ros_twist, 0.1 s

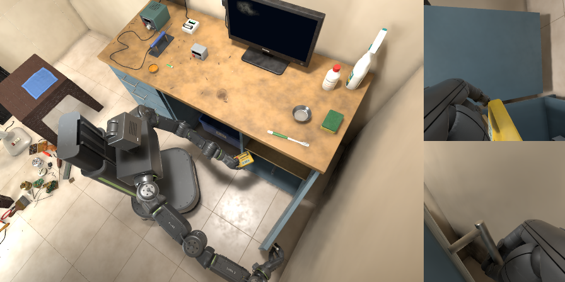R 582 -543 576, 26 85 -45, 96 -29 0, 0, tips 12 41 102, 18 42 105, 4 44 104, -10 48 103, -24 41 91. L 521 -72 461, 70 17 -69, -24 97 0, 48, tips 14 2 105, 13 -80 106, 5 -37 53, -9 -36 47, -19 -35 43. Camera 460 -536 1836, -4 42 -91, 97 -20 -13

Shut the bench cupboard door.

right_twist: {linear: {x: 0.000, y: 0.000, z: 0.000}, angular: {x: 0.00, y: 0.00, z: 0.00}}
right_gripper: {position: 0.000}
right_thumb: {thumb_x: 0.000, thumb_y: 0.000, thumb_z: 0.000}
right_index: {index_x: 0.000, index_y: 0.000, index_z: 0.000}
right_middle: {middle_x: 0.000, middle_y: 0.000, middle_z: 0.000}
right_ring: {ring_x: 0.000, ring_y: 0.000, ring_z: 0.000}
right_little: {little_x: 0.000, little_y: 0.000, little_z: 0.000}
left_twist: {linear: {x: 0.112, y: 0.025, z: -0.021}, angular: {x: -0.01, y: 0.01, z: 0.60}}
left_gripper: {position: 0.033}
left_thumb: {thumb_x: 0.000, thumb_y: 0.000, thumb_z: 0.000}
left_index: {index_x: 0.000, index_y: 0.000, index_z: 0.000}
left_middle: {middle_x: 0.000, middle_y: 0.000, middle_z: 0.000}
left_ring: {ring_x: 0.000, ring_y: 0.000, ring_z: 0.000}
left_little: {little_x: 0.000, little_y: 0.000, little_z: 0.000}
